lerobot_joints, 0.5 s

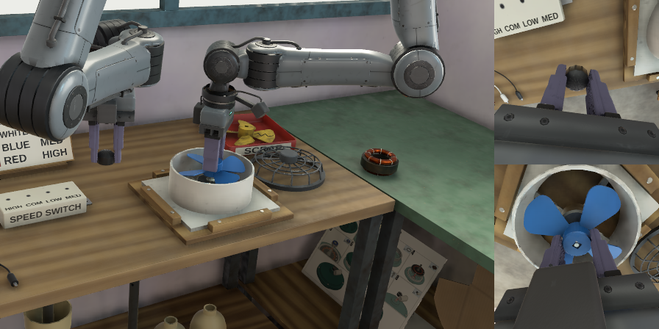R joints -14 17 -49 111 -3 -89 9, 200 -37 98, 0 0 -100, 70 -71 0, 39. L joints -22 31 -45 129 68 -95 140, 199 198 153, 0 0 -100, -41 -91 0, 30. Torso joints 624. Base. Camera -850 676 696, 72 -55 -43, -56 -82 11
{"right_j1.pos": -14.2, "right_j2.pos": 17.0, "right_j3.pos": -49.4, "right_j4.pos": 111.5, "right_j5.pos": -2.6, "right_j6.pos": -89.5, "right_j7.pos": 9.4, "right_grip.pos": 41, "left_j1.pos": -21.7, "left_j2.pos": 30.7, "left_j3.pos": -44.7, "left_j4.pos": 128.5, "left_j5.pos": 67.9, "left_j6.pos": -94.7, "left_j7.pos": 140.4, "left_grip.pos": 32, "t1.pos": 623.8, "forward.pos": 0.0, "left.pos": 0.0, "turn_left.pos": 0.0}

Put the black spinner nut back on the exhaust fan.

{"right_j1.pos": -13.7, "right_j2.pos": 16.9, "right_j3.pos": -49.8, "right_j4.pos": 109.3, "right_j5.pos": -2.5, "right_j6.pos": -87.7, "right_j7.pos": 9.8, "right_grip.pos": 31, "left_j1.pos": -21.7, "left_j2.pos": 30.7, "left_j3.pos": -44.7, "left_j4.pos": 128.5, "left_j5.pos": 67.9, "left_j6.pos": -94.7, "left_j7.pos": 140.4, "left_grip.pos": 1, "t1.pos": 623.8, "forward.pos": 0.1, "left.pos": -0.1, "turn_left.pos": 0.0}
